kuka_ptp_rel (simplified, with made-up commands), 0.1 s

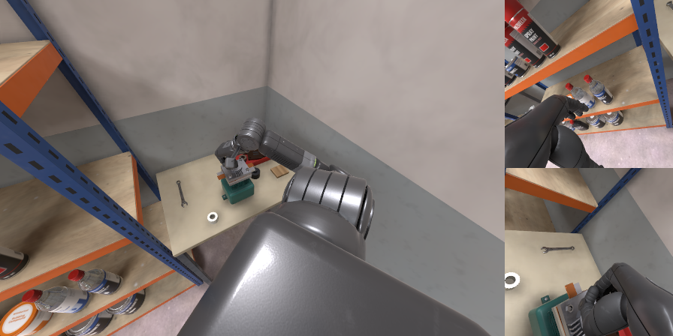R joints -13 49 23 130 46 -83 9, 345 -400 235, 1 -12 -99, 100 10 0, 0, tips 29 52 85, 17 52 126, 6 44 79, -10 41 76, -23 39 70. L joints -11 6 -3 136 5 -87 3, 329 198 143, 0 0 -100, -100 8 0, 96, tips 15 12 123, 21 -106 124, 4 -106 125, -13 -107 122, -28 -104 102. Torso joints 386. Base. Head -58 47. Camera 31 -69 717, 36 -57 -74, -85 -53 0

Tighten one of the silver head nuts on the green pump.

R: SET_index({index_x 0.5, index_y -0.9, index_z -0.1})
R: SET_middle({middle_x -0.2, middle_y 0.1, middle_z -1.4})
R: SET_ring({ring_x -0.1, ring_y 0.2, ring_z -1.7})
R: SET_little({little_x 0.4, little_y 0.3, little_z -1.3})
